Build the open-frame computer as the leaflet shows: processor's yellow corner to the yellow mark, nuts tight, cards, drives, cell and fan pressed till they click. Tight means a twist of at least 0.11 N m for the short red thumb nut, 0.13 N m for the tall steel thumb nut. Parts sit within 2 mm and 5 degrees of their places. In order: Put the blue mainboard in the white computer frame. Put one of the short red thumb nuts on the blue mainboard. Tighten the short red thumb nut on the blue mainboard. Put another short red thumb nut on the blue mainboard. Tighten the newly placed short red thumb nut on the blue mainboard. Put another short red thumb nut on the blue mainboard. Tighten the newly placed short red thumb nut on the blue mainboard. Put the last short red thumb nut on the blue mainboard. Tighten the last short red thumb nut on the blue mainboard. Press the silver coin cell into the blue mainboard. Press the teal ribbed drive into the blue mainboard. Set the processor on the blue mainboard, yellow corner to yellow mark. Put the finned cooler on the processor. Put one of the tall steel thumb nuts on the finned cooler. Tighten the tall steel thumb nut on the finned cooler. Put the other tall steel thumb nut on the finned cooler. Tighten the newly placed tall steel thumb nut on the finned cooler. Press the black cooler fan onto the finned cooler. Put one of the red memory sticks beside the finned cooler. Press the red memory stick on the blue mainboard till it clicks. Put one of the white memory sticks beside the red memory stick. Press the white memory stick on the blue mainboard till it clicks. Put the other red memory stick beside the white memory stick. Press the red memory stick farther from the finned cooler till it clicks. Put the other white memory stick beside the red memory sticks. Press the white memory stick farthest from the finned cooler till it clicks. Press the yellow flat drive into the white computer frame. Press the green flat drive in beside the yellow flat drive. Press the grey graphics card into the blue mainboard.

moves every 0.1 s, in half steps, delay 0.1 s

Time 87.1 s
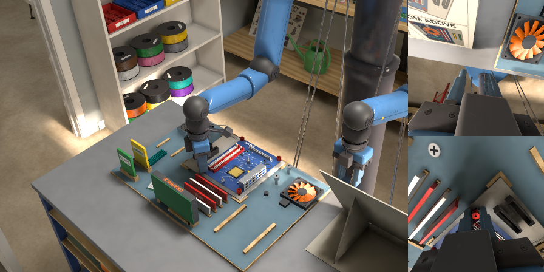C539 R475765535500600500483500599018e529713593 L581756502500600500429500570038e642713551

R481500492
R505500489
R530498492
R534498502
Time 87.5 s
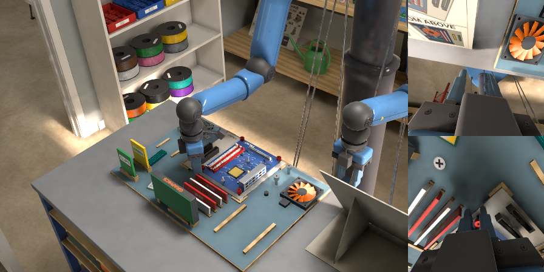C539 R471766533500600500483500599018e527712591 L581756502500600500429500570038e642713551

R519498508
R493500511
R472500508
R467500501
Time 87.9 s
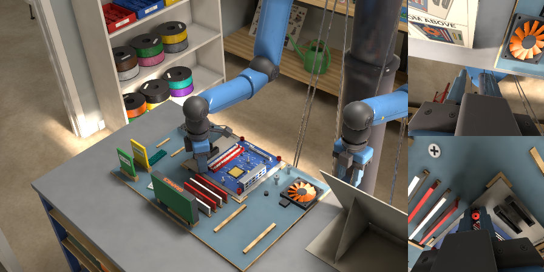C539 R474765535500600500483500599018e529713593 L581756502500600500429500570038e642713551

R481500492
R505500489
R530498492
R534498504
